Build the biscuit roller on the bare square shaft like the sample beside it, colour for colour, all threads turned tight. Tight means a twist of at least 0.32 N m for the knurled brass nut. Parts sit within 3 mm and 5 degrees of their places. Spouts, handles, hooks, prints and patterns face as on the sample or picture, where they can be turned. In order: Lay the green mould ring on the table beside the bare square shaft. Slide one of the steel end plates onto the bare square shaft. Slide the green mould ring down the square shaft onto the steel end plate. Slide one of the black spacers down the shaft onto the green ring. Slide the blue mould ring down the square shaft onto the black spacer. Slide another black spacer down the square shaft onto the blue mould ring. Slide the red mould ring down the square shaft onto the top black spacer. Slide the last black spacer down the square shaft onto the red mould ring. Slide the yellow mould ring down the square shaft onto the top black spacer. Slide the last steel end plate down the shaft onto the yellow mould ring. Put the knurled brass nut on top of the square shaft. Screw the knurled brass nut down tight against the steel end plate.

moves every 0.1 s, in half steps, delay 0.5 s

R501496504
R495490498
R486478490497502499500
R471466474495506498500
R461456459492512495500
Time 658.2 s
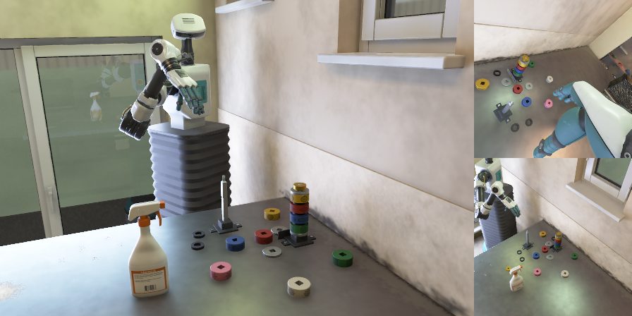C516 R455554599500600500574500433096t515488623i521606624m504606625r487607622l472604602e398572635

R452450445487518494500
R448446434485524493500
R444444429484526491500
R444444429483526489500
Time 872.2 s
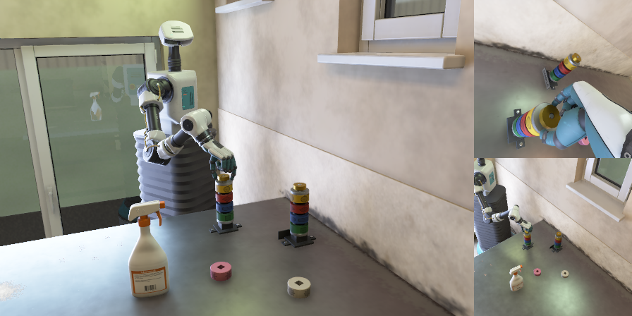C516 R482616599498600499598501480031t515515625i515579626m507543574r490540565l478539559e413605654

Rt501514497i502487497m500500497r500501498l501500498
R499496503500504500500t502520495i503480495r500500497
R501496502500536500500t501518496m500500497r500500497l501500497
R501496502500578500500t501519496i502480495m500500497r500500497
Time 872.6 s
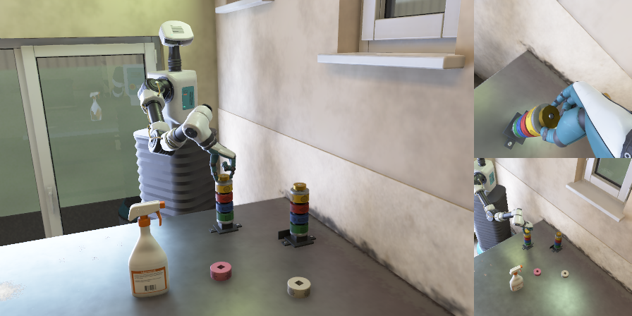C516 R482615599499600499590501543024t516519625i515574626m507543574r490540566l478539559e421593648

R499496503500608500500m500500497r500500497l500500498
R499496503499618498500m500500497r500500497l500500498
R500496500497618499500
R501496502497614499500m500500497r500500497l500501498
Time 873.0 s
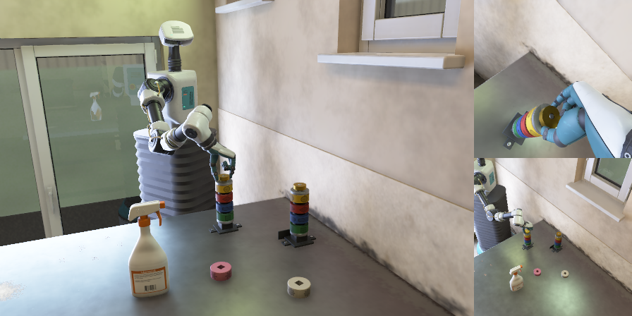C516 R482615599500600500590500544022t515521624i515573625m507543572r490540564l479540558e420593648

R498496501500616500500
R498496501500614500500i503481495m500500497r499501498l500501498
R498496501498616501500
R499496503498618501500
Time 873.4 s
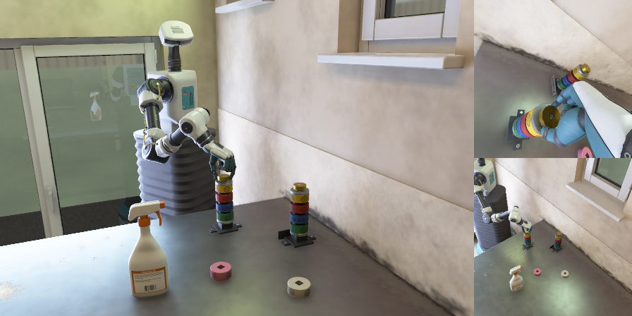C516 R482615599499600500598501480022t515521624i514572625m507543568r491540560l479540555e412604654

R499496503498620501500t501510498i501490498
R499496503499620503500t501500500i499500500m500500501r501500500l500500501
R499494503499570503500t501498500i500502500
R499494503499482503500t501496500i500504500
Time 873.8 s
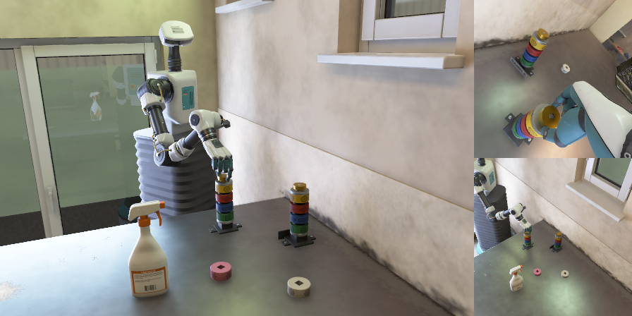C516 R482616599500600500562500422022t515520624i514572625m507543565r491540558l479541553e424612666

R496496501500412500500t500494500i500506500m500500503r500499502l500500501
R494496502500384500500i500505500m500500506r500498503l501498503
R499496503500380500500t499499500m500500506r499500505l500499503
R503496503500382500500t500501500m500500505r499500504
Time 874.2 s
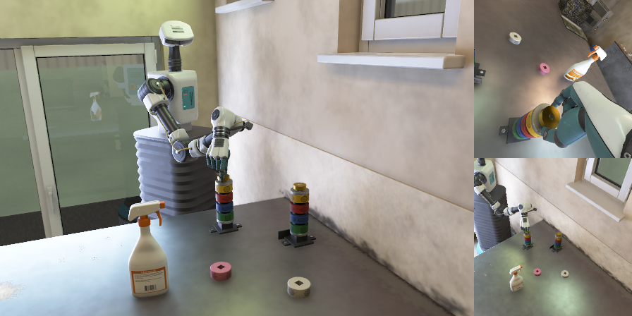C516 R482616599500600500475500403024t515519624i515572625m507543564r490541557l478541552e442608674

R504496505500384500500t500501500m500500504l500500502
R502496506500384500500r500500502
R500496504500384500500r500500502l500500502
R500494504502380499500r500500502
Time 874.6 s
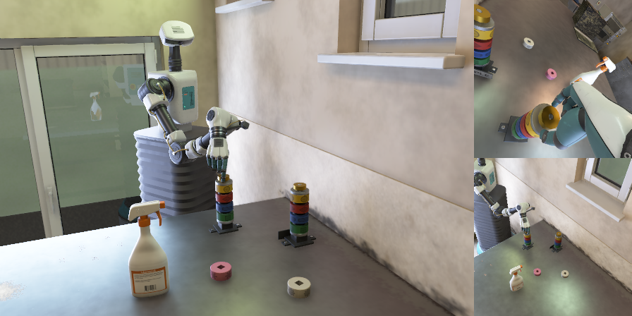C516 R482615598500600500513500401032t515514624i514579625m507543568r491540559l478540554e434612672

R501494504502380499500t500505500i500495500r500501502l501500502
R501494504502382499500
R501494504502412499500t500505500i500495500r500500501
R500494504501490497500t500504500i500494500
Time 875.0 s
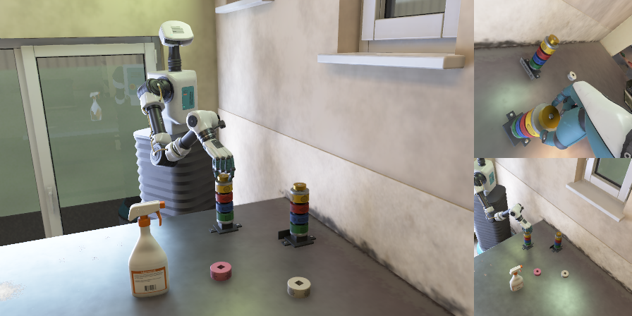C516 R482616599499600499580501441032t515514624i515580625m507543574r490540563l478539557e417610661

R500496504499568498500t500499500
R497496503499608498500i501497500
R497494503499618498500t501508499i501493499m500500499r500500499l500500499
R498496501499618498500t501515497i502485496m500500497r500500497l500500497
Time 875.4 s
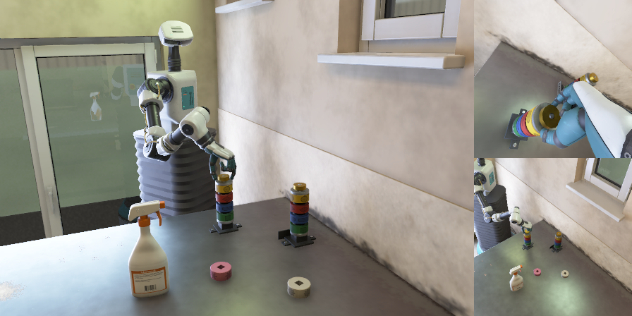C516 R482616599499600499598502519027t515518625i515576625m507543574r490540566l479539559e416599650

R501496502499616498500t501519496i502480495
R501494502500616500500m500500497r500500497l501500497
R498494501498614501500t502519496i502480495m500500497r500500497
R498494501498616501500m500500497r500500497l501501498
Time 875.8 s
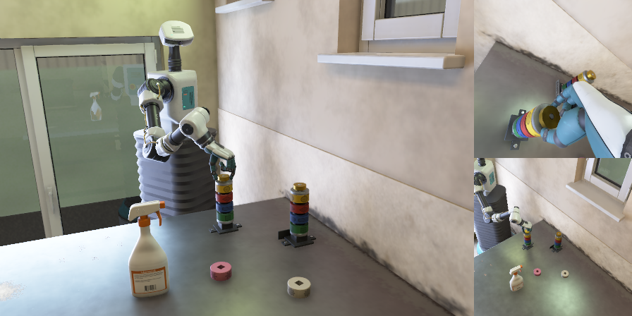C516 R482616599499600500600501493025t515518625i515573626m507543574r490540566l479539559e412603652

R497494503498618501500t502515497i502485497l500500498
R497494503498620501500t500506499i500494499m500500501r500500501l500499500
R499494503499610503500t500499500i500501500m500500502l500499501
R499494503499536503500t500497500i500503500
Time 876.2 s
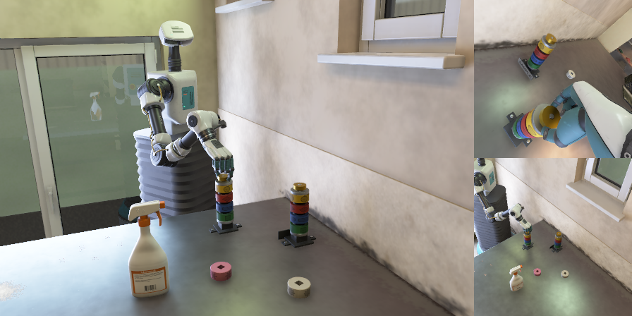C516 R482616599500600501564500423022t515520624i515572625m507543571r490540563l479540556e421612664

R499494503499448503500t500495500i500505500
R496496501500394500500t500495500i500506500m500500502r500500502l500500502
R497496503500382500500t500497500i500504500m500500503l500500503
R499496503500382500500m500500503r500500502
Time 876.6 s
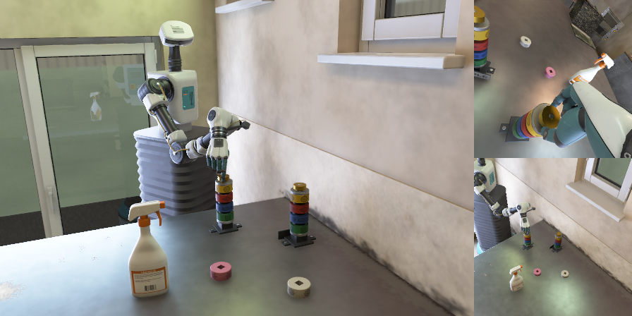C516 R482616599501600500487500401023t515520624i516572626m507543568r490540561l479540554e439609674

R503496503500384500500r500500502l500500502
R503496503500384500500
R502496506500384500500m500500501r500501501
R500496504502382499500
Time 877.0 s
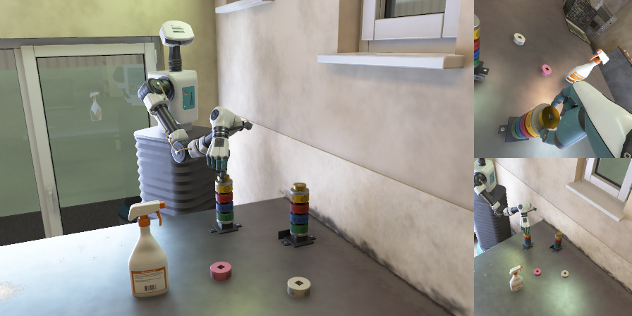C516 R482616599499600500500500400030t515515624i515578626m507543571r490540562l479539556e437610673

R500496504502382499500t500503500i499498500
R500496504502382499500t500505500i499495500r500500501
R501494504502384499500t500505500i500495500
R501492504504412499500t500504500i500499500
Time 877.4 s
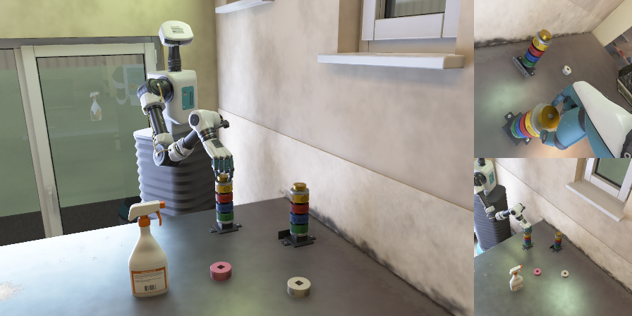C516 R482616599499600499573501431032t515514624i516579626m507543573r490540565l478539559e419611663

R501494504501456497500t500504500
R498496505499488498500t500501500i500497500
Rt500508498i501489498m500500499r500500498l501500499
Rt500515497i502482496m500500497r500500497l501500497
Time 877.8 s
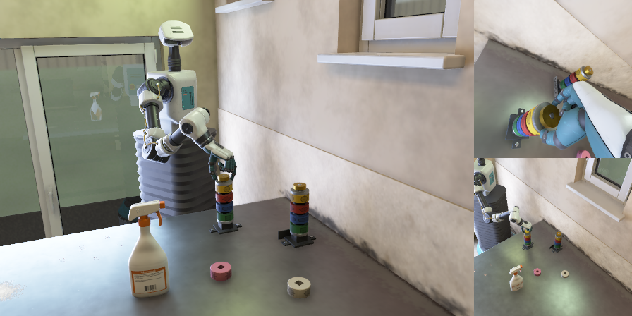C516 R482616599498600499600502506029t515516624i515578626m507543574r490540566l478539559e414601651

R501496502501510502500t501515497
R500496500500550500500t501516497i502483496m500500497r500500497l501500497
R500496500500590500500m500500497r500500497
R498496501497612499500t501518496i502483496m500500497l500500498
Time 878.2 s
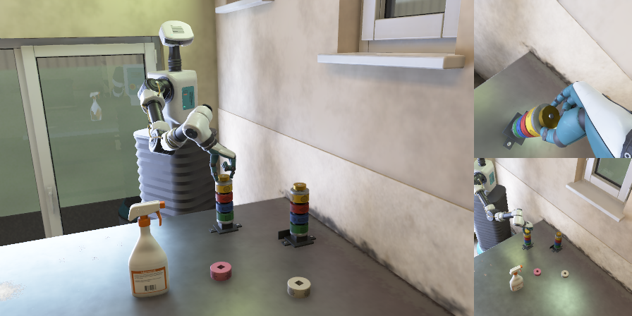C516 R482615599500600499589500545025t516519625i515576626m507543574r490540566l478539559e420593648

R498496501497616499500t501519496i502482496m500500497r500500497l500500498
R501494502499618498500m500500497l500500498
R501494502499616498500t501518496i502481496m500500497r499500497l500501498
R500494500497616499500
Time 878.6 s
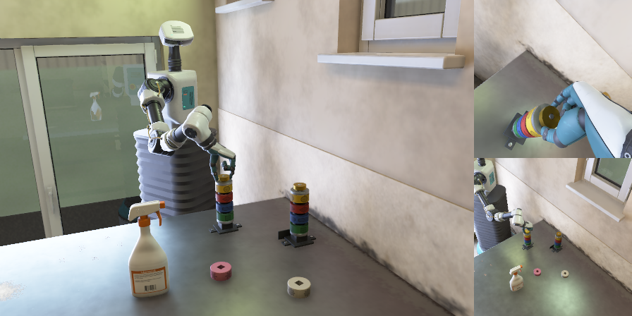C516 R482616599499600500594501533023t516520624i515572625m507543571r490540563l479539556e418596648

R498494501498614501500m500501498r500501498l500501499
R498494501500616500500
R499494503500618500500t502516497i501485497m500501499r500501499l500501499
R497494503499620503500t501507499i500494499m500499500
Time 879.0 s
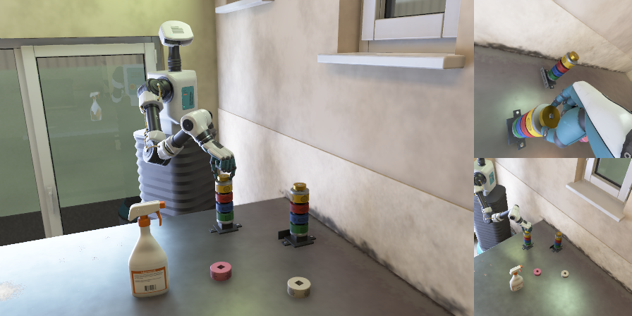C516 R482616599499600500590501456022t515520624i515573625m507543567r491540559l479539553e413608657

R497494503499618503500t501499500i500501500m500499501r500499501l500500501
Rt502497500i500503500r500499501l500499501
R499494503498510501500t503495500i500505500
R497496503498472501500t502495500i499506500m500500504r500500502l501499502
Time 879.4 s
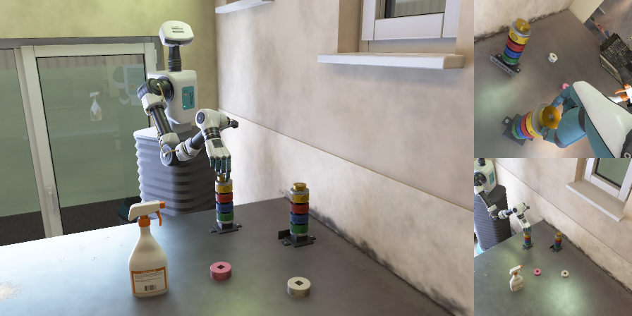C516 R482616599501600500530500405023t514520624i516572626m507544564r490541557l479540552e430612670

R499496503500462500500t501497500i499504500m500500506r500501504l501499504
R499498503501460502500t500499500m500500506r500500504l500499503
R501496502500458500500m499500505r500499503
R501498504500434500500r500499503l500500502
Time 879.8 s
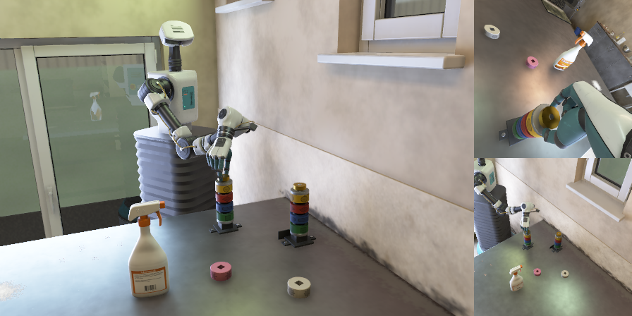C516 R482615599500600500460500408026t513518624i516574626m507543565r490540558l478541552e445605674

R501496502500406500500t500501500
R499496503500388500500m500501501r500500502
R499496503500386500500l501500502
R500496504500384500500r500501501
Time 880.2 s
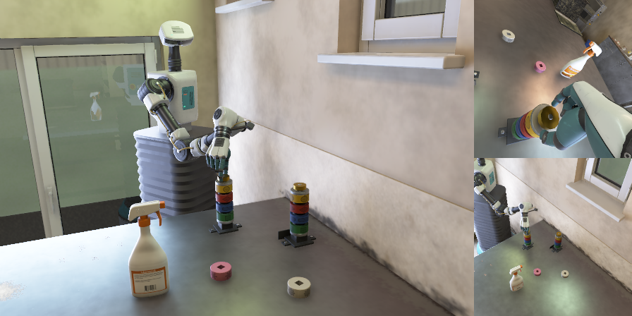C516 R482615599500600500482500402032t515514624i515579626m507543571r490540561l479539555e441608674

R501496504500384500500r500501501l500500502
R501496504502384499500
R501496504502382499500t500501500i500498499
R500494504502384499500t500505500i500495499
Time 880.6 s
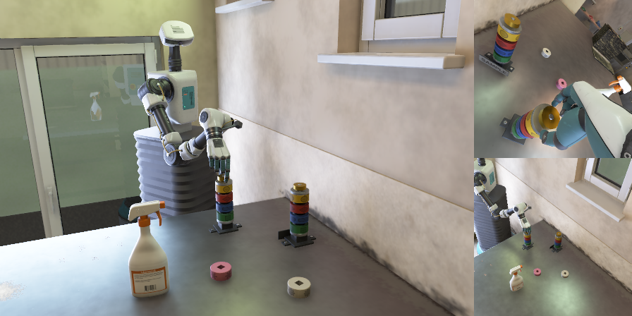C516 R482616599499600500539500408032t515514624i515579626m506543574r490539564l478539557e428613669

R499494503502384499500i500495500
R500494504502432499500t500504500i500496500
R501494504501518497500t500504500i500501500
R497496503500586500500t500501500i500498500
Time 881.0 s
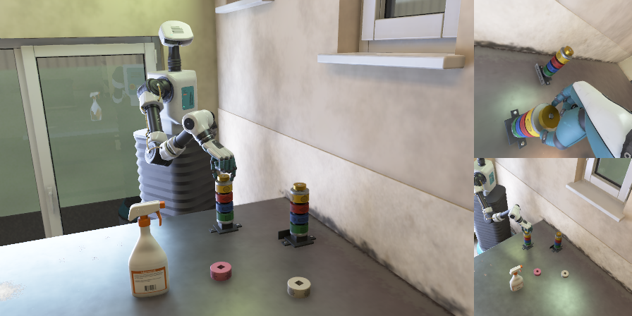C516 R482616599499600499594501465032t515514624i515579626m506544574r490540566l479539559e413607656

R496496506499614498500t501509499i501491499m500500498r500500498l500500498
R500494504497620499500t502515497i502484497m500500497r500500497l501500497
R501496502497618499500t502517496i502481496m500500497
R502496499497616499500t504517496i501480495m500500497r500500497l501501497
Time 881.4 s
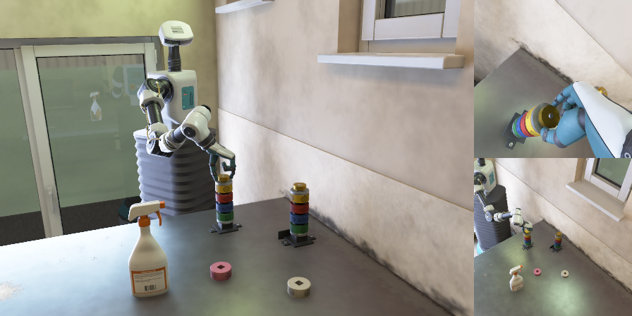C516 R482615599499600500594501534026t515518624i515575625m506544574r490540566l478539560e419595648

R501498502500500500500t506518496m500500497r500500497
Rt508519496i500483496m500500497l500500498
Rt511519496i501484496m500500497r499500497l500500498
Rt504520496m500500497l500500498
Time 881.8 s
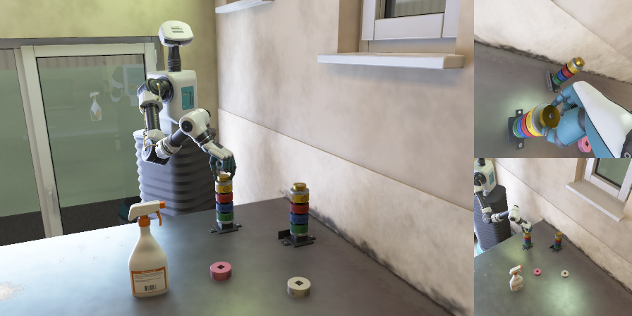C516 R482616599499600500594501467022t513521624i516574625m506544572r491540564l479539558e412606656

R500496504
Rt501519496m500500497r500501498l500501498
R499496503500502500500t503531490i504471490m500501498
R499496503500504500500t505542483i507460483l500501499
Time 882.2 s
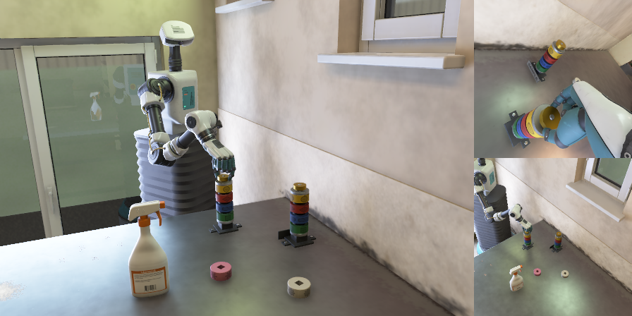C516 R482616599499600500584501446022t514520624i515571625m506544568r491540561l479540555e415609659

R499496503500506500500t505543482i507459482r500502499l500501499
R499496503500508500500t506544482i508458481m500500499
R501496502500512500500
R501496502498516501500t505543482
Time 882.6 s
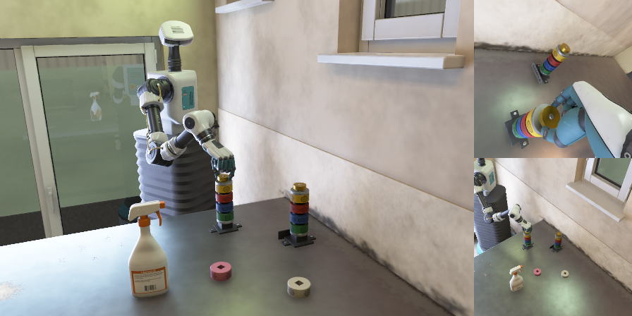C516 R482616599499600500586501449022t515521624i515572625m506544565r490540558l479540553e415609659

R501496502498520501500
R501496502499520498500
R498496501499520498500
R498496501498522501500t511543481r500501499
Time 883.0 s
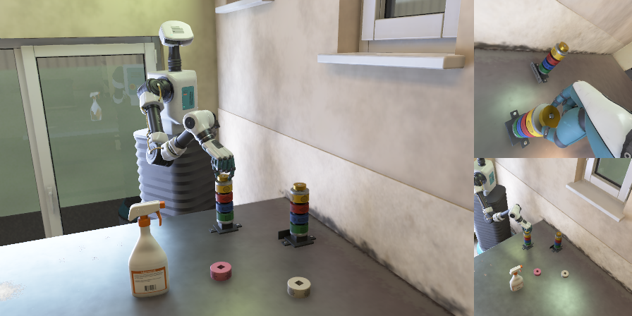C516 R482616599499600500584501446021t515522624i516572625m506545563r490542556l478542551e415609659

R498496501498522501500
R498496501498522501500
R497496499500518500500
R497496499500514500500t515543482
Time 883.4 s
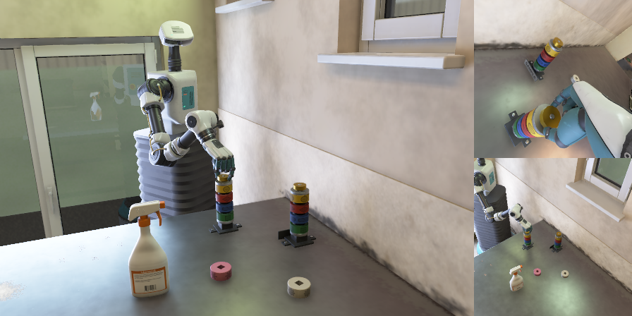C516 R482616599499600500577501436021t511522624i516572625m506545563r490543556l478542551e417611661

R497496499500510500500
R498496501498510501500
R498496501499510503500t516543481
R498496501499510503500
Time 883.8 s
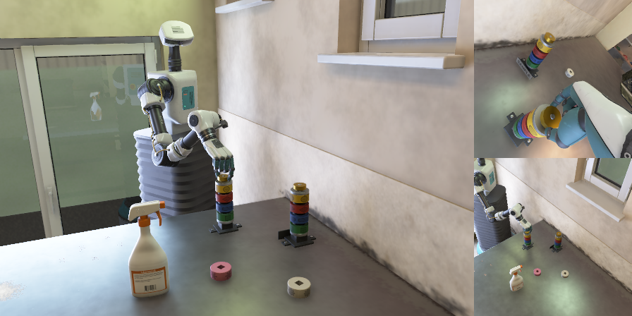C516 R483616599500600500569500428021t508523623i517572625m506545563r490543556l478542551e420612664

R497496499500508500500
R498496501500508500500t517544481
R498496501500510500500
R498496501500510500500
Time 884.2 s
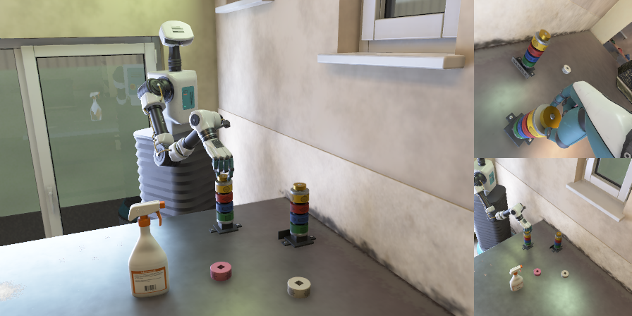C516 R483616599500600500563500422021t508523624i517572625m506545563r490543556l478542551e421612665

R498496501498510501500
R498496501498510501500t517544481
R499496503500500500500
hold
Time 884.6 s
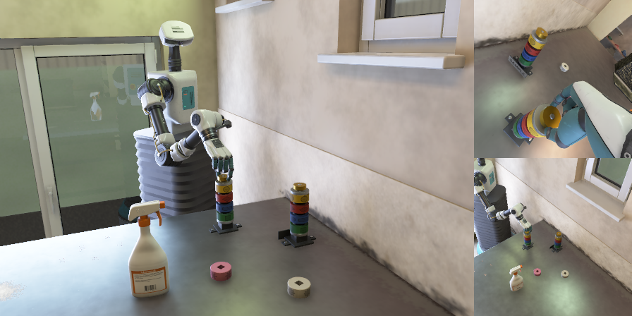C516 R482616599500600500559500420021t510522624i517572625m506545563r490543556l478542551e423612666

hold
Rt517544480i506458481
hold
Rt515539485i505462485
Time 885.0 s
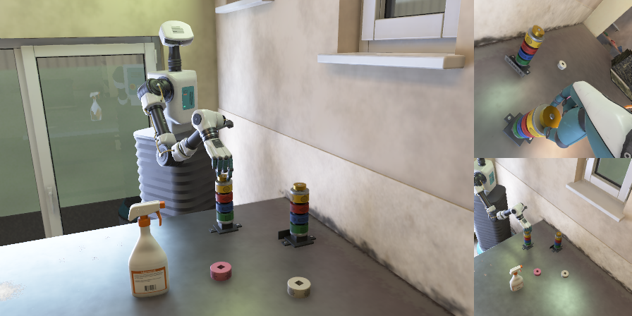C516 R482616599499600500555500417021t510522624i517572625m506545563r490543556l478542551e424613667

Rt506517496i502484496
Rt499500500i502501500
Rt499498500i502503500
Rt500496499i501504500
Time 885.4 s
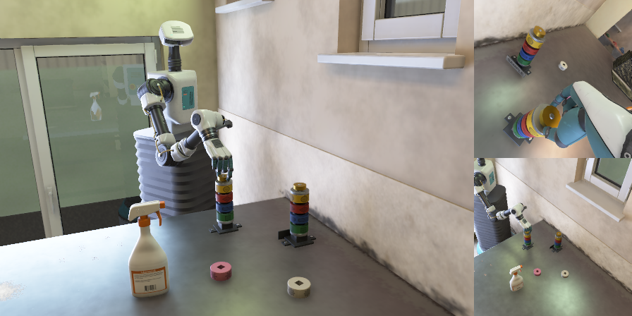C516 R482616599500600500558501418021t512522624i517572625m506545563r490543556l478542551e423612666

Rt502487499i500512500m500499504r500498504l500499503
Rt503489500i499511500m500499506r500499503
Rt502495501i498504500m500500506r500498507l501498506
Rt501496501i498502500m500500506r500499504
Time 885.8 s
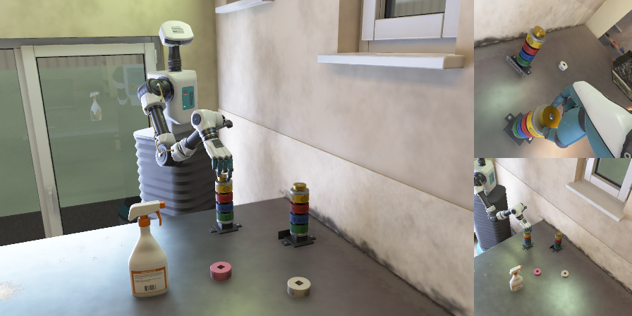C516 R482616599500600500557501418023t512521624i516573625m506545563r490543556l478542551e423612666

R501482504t501495500i499504500m500500505r500500504l500500503
R500466504t501495500i500505500m500500504r500500502l500500502
R496444508m500500502r500500502
R492428512
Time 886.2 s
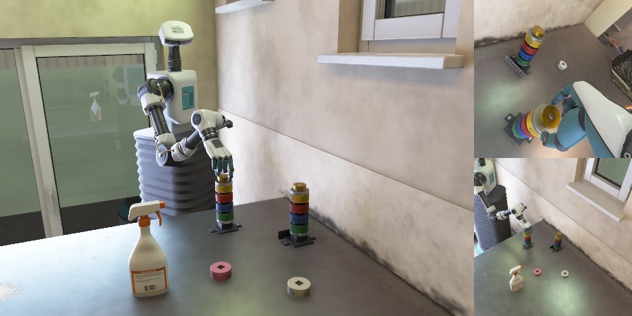C516 R482616599500600500557500418039t513510624i517584625m506544566r490542559l478541553e423612666

R487424522r500499502l501500501
R481430530
R481444530
R487458522
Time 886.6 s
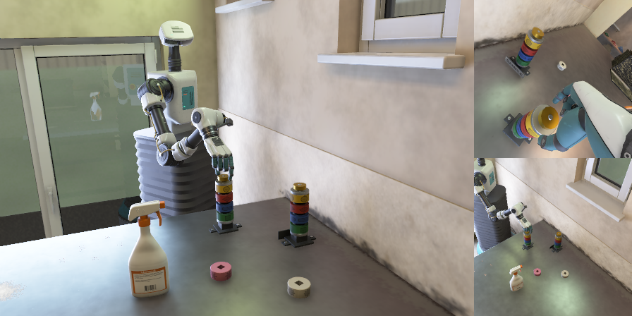C516 R482613599500600500556500417046t515505624i515588625m506544573r490541564l478540558e425612666

R492476514
hold
hold
hold
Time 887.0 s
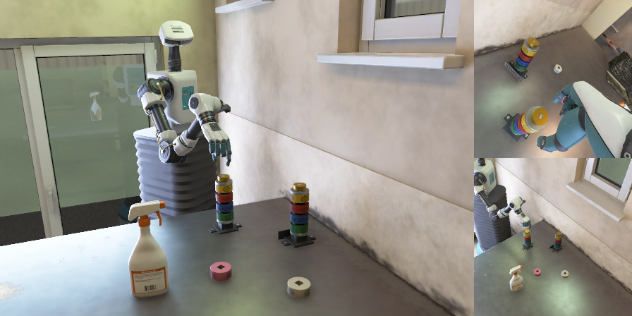C516 R480600603500600500556500417048t515504624i515589625m506544574r490540566l479539559e427608663

hold
hold
hold
hold
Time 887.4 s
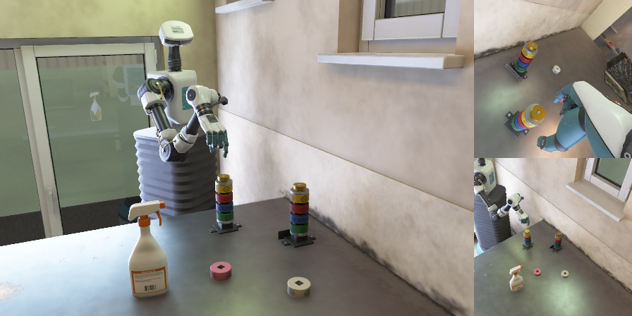C516 R478594605500600500557500418048t515504624i515589625m506544574r490540566l479539559e428606662

hold
hold
hold
hold
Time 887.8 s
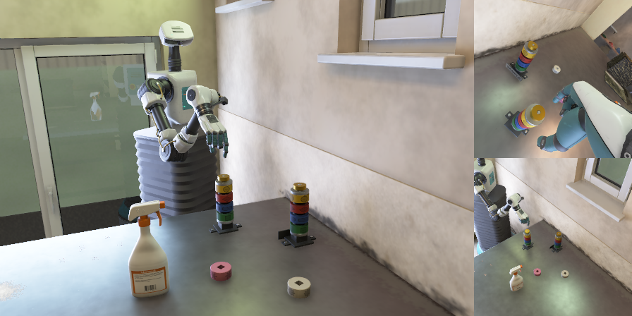C516 R478594605500600500557500417048t515504624i515589625m506544574r490540566l479539559e428606662

hold
hold
hold
hold
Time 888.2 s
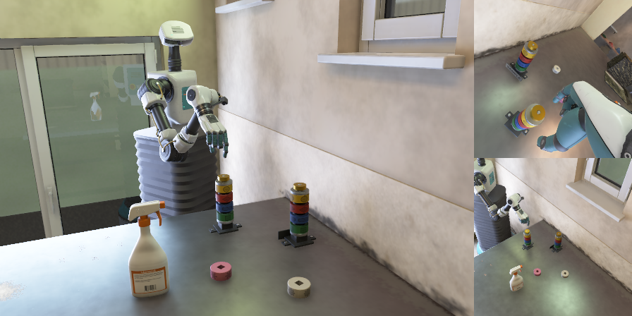C516 R478594605500600500557500417048t515504624i515589625m506544574r490540566l479539559e428606662

done
